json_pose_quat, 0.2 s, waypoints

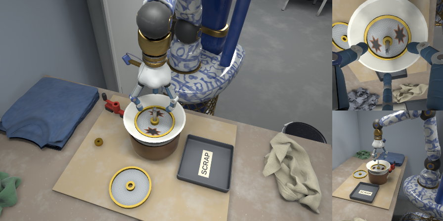R 445 136 1026, 0 0 -100, -91 41 0, 78, tips 0 -47 146, 41 23 146, -41 23 146. Base. Camera 789 416 1507, -53 -37 -76, -60 80 4
{"arm": {"position": [0.445, 0.136, 1.026], "rotation": [0.001, -0.544, 0.839, -0.001], "gripper": 0.078, "thumb": [0.000, -0.047, 0.146], "index": [0.041, 0.023, 0.146], "middle": [-0.041, 0.023, 0.146]}, "base": [0.000, 0.000, 0.000]}

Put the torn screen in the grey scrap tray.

{"arm": {"position": [0.445, 0.136, 1.021], "rotation": [0.002, -0.544, 0.839, 0.000], "gripper": 0.077, "thumb": [0.000, -0.045, 0.146], "index": [0.039, 0.023, 0.146], "middle": [-0.040, 0.023, 0.146]}}
